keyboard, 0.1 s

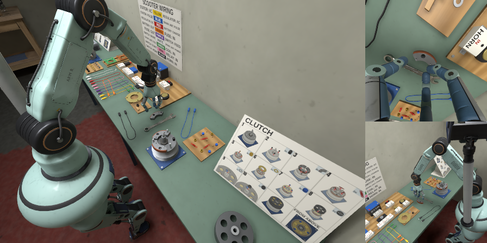R -173 651 737, 0 100 0, 78 0 63, 31, tips 0 -50 147, 9 5 147, -9 5 147. Base. Camera 736, -1 73 68, 100 2 0

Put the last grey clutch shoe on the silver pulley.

> d2 f3 s1 e9
